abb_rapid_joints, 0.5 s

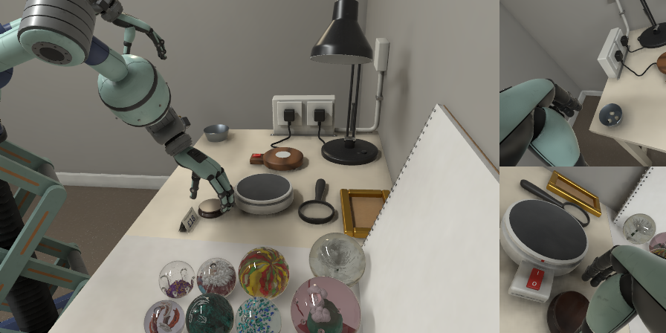R joints -52 124 15 116 53 -63 132, 471 -459 35, -1 0 -100, 47 -89 0, 90, tips 15 -6 125, 21 99 126, 4 99 126, -13 99 122. L joints 105 14 -81 103 69 -98 87, 508 -46 308, 0 0 -100, -100 0 0, 96, tips 15 12 123, 21 -106 124, 4 -106 125, -13 -107 122. Torso joints 329. Camera 137 -1175 509, 48 76 -45, 83 -56 -6
T_ROB_R: MoveAbsJ [-51.9,124.4,15.4,115.6,53.2,-63.2,131.8], vmax, fine, tool0;
T_ROB_R: g_MoveTo 89.7;
T_ROB_R: Set_thumb [14.8,-5.8,124.9];
T_ROB_R: Set_index [21.1,98.7,125.6];
T_ROB_R: Set_middle [3.9,99.2,125.5];
T_ROB_R: Set_ring [-12.5,98.9,122.0];
T_ROB_L: MoveAbsJ [105.1,13.6,-81.0,103.3,69.1,-98.2,86.5], vmax, fine, tool0;
T_ROB_L: g_MoveTo 96.0;
T_ROB_L: Set_thumb [15.1,12.0,123.1];
T_ROB_L: Set_index [21.1,-105.7,124.2];
T_ROB_L: Set_middle [4.0,-106.2,125.3];
T_ROB_L: Set_ring [-12.5,-106.9,121.6];
Set_torso [329.1];

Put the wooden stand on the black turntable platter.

T_ROB_R: MoveAbsJ [-56.3,125.5,16.6,113.9,51.6,-62.3,134.3], vmax, fine, tool0;
T_ROB_R: g_MoveTo 89.8;
T_ROB_R: Set_index [21.0,97.9,125.6];
T_ROB_R: Set_middle [3.9,98.7,125.5];
T_ROB_R: Set_ring [-12.5,98.6,122.0];
